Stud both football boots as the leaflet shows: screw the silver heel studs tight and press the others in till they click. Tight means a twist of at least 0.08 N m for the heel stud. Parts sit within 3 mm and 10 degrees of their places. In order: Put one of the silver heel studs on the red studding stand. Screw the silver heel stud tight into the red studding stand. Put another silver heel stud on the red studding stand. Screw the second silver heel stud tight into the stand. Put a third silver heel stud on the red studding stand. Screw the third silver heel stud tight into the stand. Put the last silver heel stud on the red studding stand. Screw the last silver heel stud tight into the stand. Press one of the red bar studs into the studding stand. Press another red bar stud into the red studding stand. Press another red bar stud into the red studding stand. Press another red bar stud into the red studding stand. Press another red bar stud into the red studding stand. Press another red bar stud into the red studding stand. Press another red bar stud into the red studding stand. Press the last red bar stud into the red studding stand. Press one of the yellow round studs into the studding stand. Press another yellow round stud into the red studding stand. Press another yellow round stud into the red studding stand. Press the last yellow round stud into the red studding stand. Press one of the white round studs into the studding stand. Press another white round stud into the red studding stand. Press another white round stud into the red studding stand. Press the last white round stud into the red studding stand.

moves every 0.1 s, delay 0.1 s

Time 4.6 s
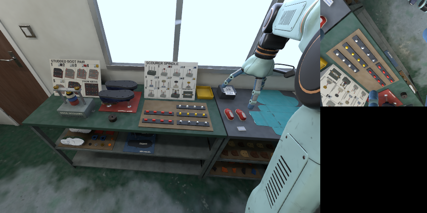C543 R590583354501600500406500466142t500418647i571541647m429541647e557514275

hold
R500501500
Re500494501
R500501500e501487501
Re501481502
Re501481502
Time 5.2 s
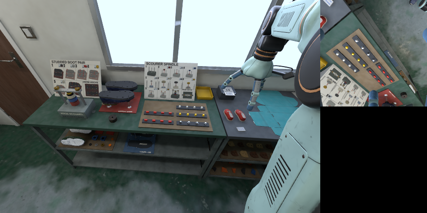C543 R590586355500600500406500466142t500418647i571541647m429541647e557513276

R500500500e502482502
Re501486502
R500499500
hold
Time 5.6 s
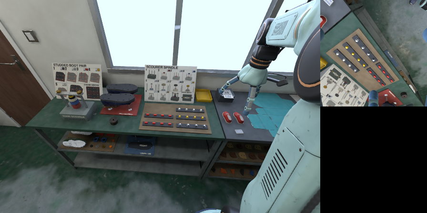C543 R590593355500600500406500466142t500418647i571541647m429541647e557513276

hold
hold
R500499500
hold
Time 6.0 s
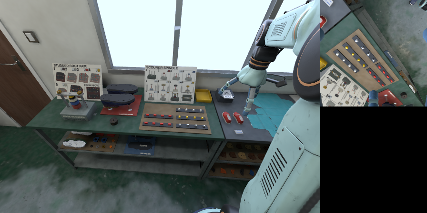C543 R590593355501600500406500466142t500418647i571541647m429541647e557514277

hold
B502502498
B506506496
B509510493
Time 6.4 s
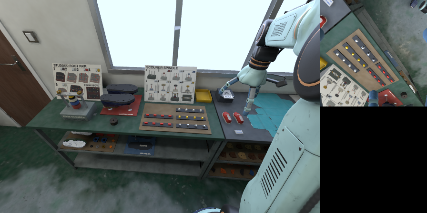C543 R590593355500600500406500466142t500418647i571541647m429541647e556514277

B512514491
B516517488
B519520486
B522523484
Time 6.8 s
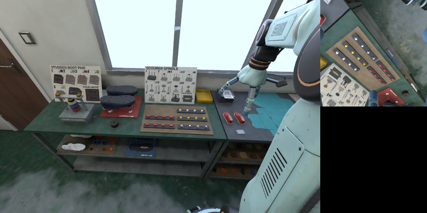C543 R590593355500600500406500466142t500418647i571541647m429541647e555514277

B524525482
B527527480
B529530478
B531533476
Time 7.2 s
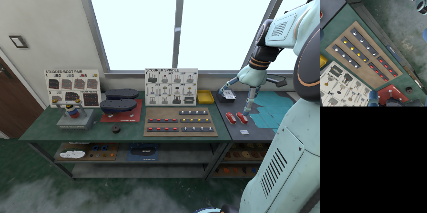C543 R590593355500600500406500466142t500418647i571541647m429541647e555514278

B533534475
B534535475
B535536474
B536537473
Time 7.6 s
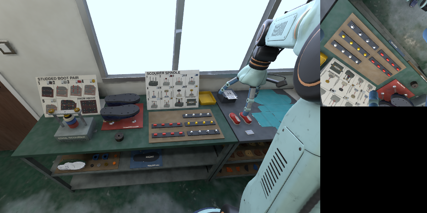C543 R590593355500600500406500466142t500418647i571541647m429541647e555514278

B536537473
B536537473
B536537473
B535536474
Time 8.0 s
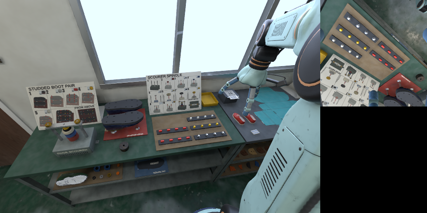C543 R590593355500600500406500466142t500418647i571541647m429541647e555514277

B534536474
B533535476
B531533477
B529530478
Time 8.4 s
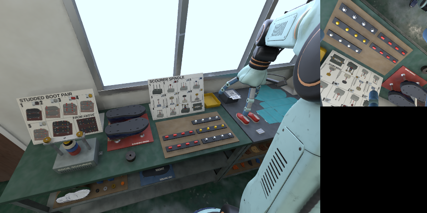C543 R590592355501600500406500466142t500418647i571541647m429541647e556514277

B527528479
B525526482
B522523484
B519520486
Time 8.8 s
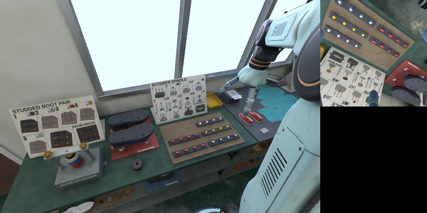C543 R590593355500600500406500466142t500418647i571541647m429541647e556514277

B515516488
B512513490
B510510493
B506507496
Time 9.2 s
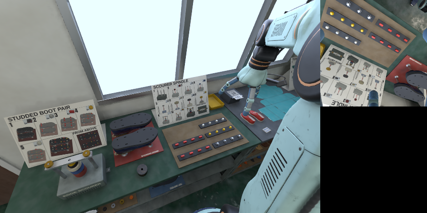C543 R590593355501600500406500466142t500418647i571541647m429541647e557514277

hold
hold
hold
hold
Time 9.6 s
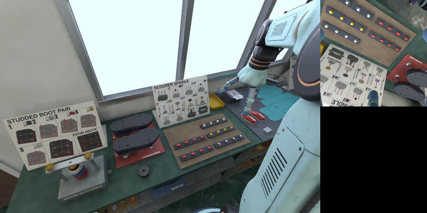C543 R590593355501600500406500466142t500418647i571541647m429541647e557514277

R499500501
hold
hold
R508512503t500504500i496498500m504498500
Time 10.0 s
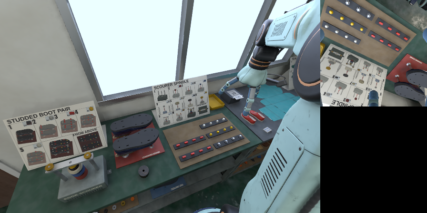C543 R590593355501600500406500466142t500418647i571541647m429541647e557514276

R515524507t500512500i490494500m510494500
R520531509500500501500i490494500m510494500
R522533509t500510499i491495499m509495499
R522534509t500506500i491495500m509495500
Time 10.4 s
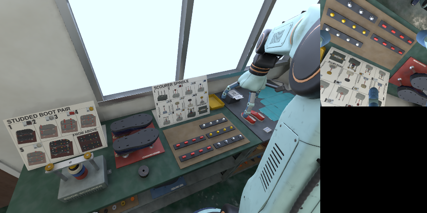C543 R597603358499600499406499465124t500430647i561535647m439535647e562517284

R521534509t500505500i490495500m510495500
R521534509t500505500i490494500m510494500
R522534509t500507500i490494500m510494500
R521533509t500508500i490494500m510494500
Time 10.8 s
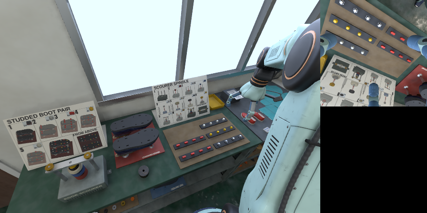C543 R606618362499600499406499465102t500437647i549529647m451529647e569523293

R520533509t500508500i490494500m510494500
R521534509t500508500i490494500m510494500
R522533510501501499500t500509500i490494500m510494500
R521533509t500509500i489494500m511494500
